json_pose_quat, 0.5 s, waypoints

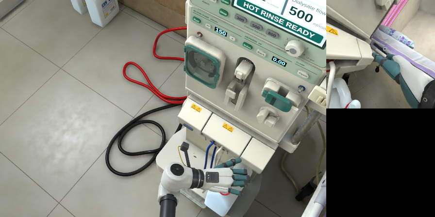R 331 -697 577, -6 -59 -81, -18 -79 59, 0, tips 71 84 89, 23 81 105, 6 84 111, -7 78 106, -34 69 91. Camera 55 -468 1662, 48 -3 -88, -14 -99 -5
{"arm": {"position": [0.331, -0.697, 0.577], "rotation": [0.312, 0.945, -0.096, -0.003], "gripper": 0.000, "thumb": [0.071, 0.084, 0.089], "index": [0.023, 0.081, 0.105], "middle": [0.006, 0.084, 0.111], "ring": [-0.007, 0.078, 0.106], "little": [-0.034, 0.069, 0.091]}}

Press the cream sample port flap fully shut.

{"arm": {"position": [0.335, -0.627, 0.591], "rotation": [0.323, 0.942, -0.096, 0.001], "thumb": [0.064, 0.096, 0.080], "ring": [-0.006, 0.078, 0.105], "little": [-0.033, 0.069, 0.091]}}
